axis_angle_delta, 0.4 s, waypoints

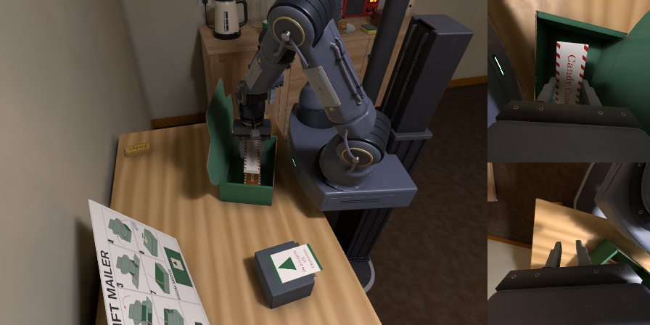R 228 -249 152, 0 0 -100, -50 87 0, 28. L 312 30 125, 0 0 -100, 100 -7 0, 49. Base. Camera 373 749 758, -4 -73 -68, -100 6 -1

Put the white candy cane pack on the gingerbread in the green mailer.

right position: 0.0 0.0 0.0
left position: -0.4 -1.9 -0.5; rotation: 0.00 -0.01 -1.00 6.0; gripper: 3.9
base: 0.0 0.0 0.0
